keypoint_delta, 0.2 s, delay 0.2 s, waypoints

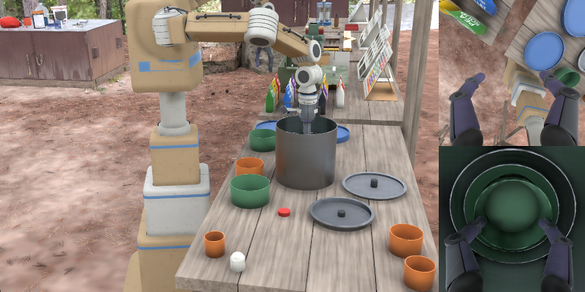R 265 608 1548, -1 100 -4, 13 4 99, 95, tips 0 -54 146, 0 57 148. L 177 469 2151, 0 100 0, 39 0 -92, 99, tips 0 58 146, 0 -57 147. Base. Camera 722, -1 36 93, 100 3 0

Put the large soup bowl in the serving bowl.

R497532491504506517503496505t500503500i500493498 L500500499498499504502499496t500500500i500500500 B500500501
